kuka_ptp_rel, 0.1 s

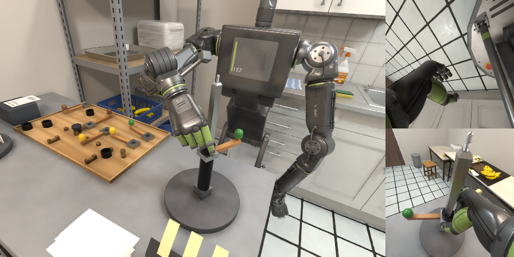R joints 63 19 -46 84 75 -76 17, 527 22 1050, -29 35 -89, 76 65 2, 33, tips 15 14 124, 15 79 125, 6 43 74, -10 40 66, -21 39 59. L joints 22 21 -119 43 68 -42 68, 44 282 461, -87 5 -49, -47 -39 79, 50, tips 15 -14 125, 21 -79 126, 4 -80 125, -12 -80 122, -28 -82 109. Torso joints 458. Base. Camera 904 159 1327, -77 -37 -51, -47 88 7

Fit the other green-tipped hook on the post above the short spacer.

R: PTP_REL {A1 1.69, A2 0.61, A3 -0.17, A4 -0.69, A5 1.38, A6 -0.52, A7 0.06}
R: GRIP(35.3)
L: PTP_REL {A1 -0.05, A2 -0.07, A3 0.03, A4 -0.16, A5 0.06, A6 0.03, A7 -0.11}
L: GRIP(49.7)
